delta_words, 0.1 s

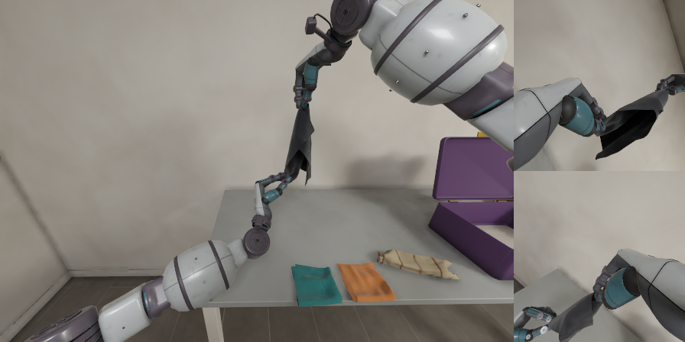R 147 44 627, -5 98 17, -24 -18 95, 0, tips 21 54 151, 30 66 154, 6 64 153. L 102 301 610, 80 -39 45, 57 27 -78, 0, tips 20 -49 154, 30 -65 156, 6 -62 155. Base. Head 0 24. Camera 1392, 0 41 91, 100 0 0

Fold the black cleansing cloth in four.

R right 0t504519492i499486494m500493497 L right 0 tipaway 0t504471488i498521491m501508496 B500500500
